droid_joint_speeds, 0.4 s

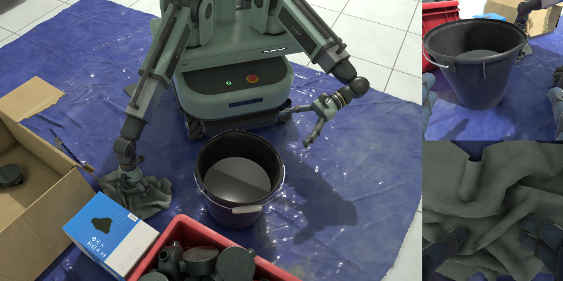R joints 39 63 120 0 -56 -90, 447 -488 27, 10 -7 -99, 63 78 0, 61, tips 0 -40 145, 12 39 147, -12 39 146. L joints 20 73 38 65 -93 -23, 497 100 286, 15 -91 -40, -99 -14 -4, 126, tips 0 75 145, 12 -74 147, -12 -74 147. Torso joints 6. Camera 1131 -356 1136, -60 15 -79, 25 97 0

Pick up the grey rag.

[0.00, -0.02, 0.006, 0.00, 0.02, 0.00, 0.51, 0.000, 0.000, 0.000, 0.000, 0.000, 0.000, 0.000, 0.000, 0.000, 0.00, 0.00, 0.000, 0.00, 0.00, 0.00, 0.00, 0.000, 0.000, 0.000, 0.000, 0.000, 0.000, 0.000, 0.000, 0.000, 0.000]
